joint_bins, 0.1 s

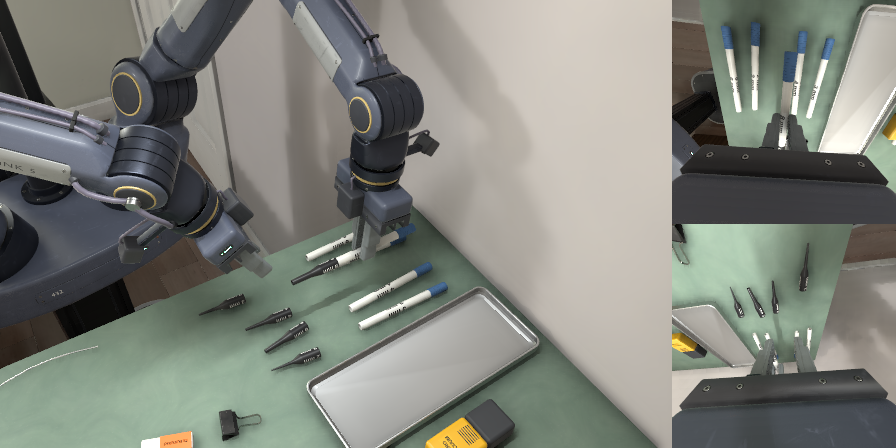R joints -26 41 16 90 -10 42 -37, 450 136 126, 9 47 -88, -98 17 -1, 28. L joints 15 29 14 85 -22 68 -93, 504 280 96, -1 -11 -99, 99 -14 0, 11. Torso joints 501. Camera 947 -128 728, -56 45 -70, 64 77 -1

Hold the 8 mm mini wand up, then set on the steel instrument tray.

130 120 128 143 129 120 130 65 125 141 127 108 127 135 127 0 128
